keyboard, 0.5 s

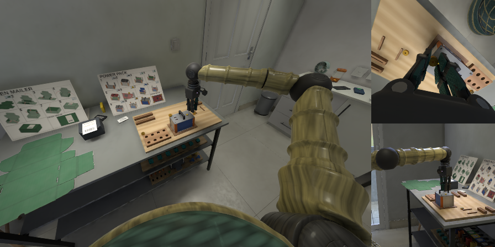R 42 463 658, 0 100 1, -63 1 -77, 19. Camera 618, 0 67 74, 100 0 0

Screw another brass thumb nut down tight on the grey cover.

> d7 f15 s20 q3 x19
